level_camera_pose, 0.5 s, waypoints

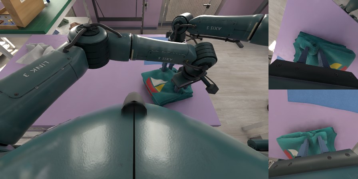R 169 418 399, -5 99 -13, 92 10 37, 32. L 212 418 276, 10 99 14, -92 14 -36, 32. Base. Head 0 57. Camera 1310, 0 84 54, 100 0 0
R542605350495599487592510537032 L553604319510599514408514464032 B500500500 E500500

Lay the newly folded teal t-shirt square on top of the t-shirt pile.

R545605351495599487592510537056 L555605320510599514408515464056
